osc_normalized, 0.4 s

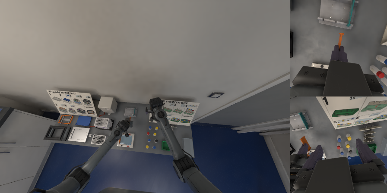R 462 -39 264, 0 0 -100, 0 -100 0, 94. L 401 175 101, 33 0 -94, 0 -100 0, 3. Base. Camera 222 6 1039, 44 4 -89, 9 -100 0

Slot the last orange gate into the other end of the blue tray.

[0.000, 0.000, 0.000, 0.000, 0.000, 0.000, -1.00, -0.559, -0.095, 0.003, 0.006, -0.045, 0.000, 1.00, 0.000, 0.000, 0.000]
